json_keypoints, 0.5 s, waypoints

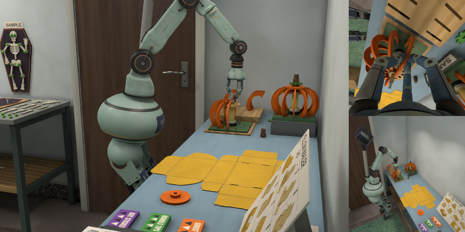R 429 130 933, -3 1 -100, 99 -16 -3, 1, tips 0 -11 146, 6 5 144, -6 5 144. Base. Camera 447 -1857 1307, -16 96 -24, 99 17 -1
{"arm": {"points": [432.6, 129.3, 1052.8, 418.0, 131.9, 933.2, 439.2, 128.5, 932.5], "thumb": [0.0, -10.9, 146.4], "index": [5.6, 5.0, 144.5], "middle": [-6.0, 4.9, 144.0]}, "base": [0.0, 0.0, 0.000]}

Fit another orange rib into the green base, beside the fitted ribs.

{"arm": {"points": [432.3, 131.2, 1043.8, 412.6, 132.7, 924.5, 442.1, 127.4, 923.3], "thumb": [0.0, 11.7, 131.9], "index": [-5.4, -13.1, 132.5], "middle": [3.9, -11.2, 134.0]}, "base": [-0.1, -0.1, 0.000]}
